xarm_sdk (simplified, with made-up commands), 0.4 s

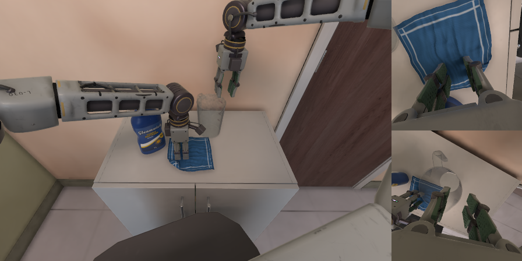R 598 -319 205, 2 6 -100, -19 -98 -7, 40. L 516 -120 30, 0 0 -100, -96 28 0, 38. Camera 104 -30 541, 68 -24 -70, -33 -94 0
right.set_servo_cartesian([597.6, -319.5, 204.8, -176.2, -0.3, -10.7])
right.set_gripper_position(300)
left.set_servo_cartesian([516.2, -120.2, 29.9, 180.0, 0.3, -106.0])
left.set_gripper_position(292)

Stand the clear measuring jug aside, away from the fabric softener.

right.set_servo_cartesian([597.6, -319.1, 205.1, -176.2, -0.3, -10.7])
left.set_servo_cartesian([516.9, -120.0, 16.8, 180.1, 0.1, -105.4])
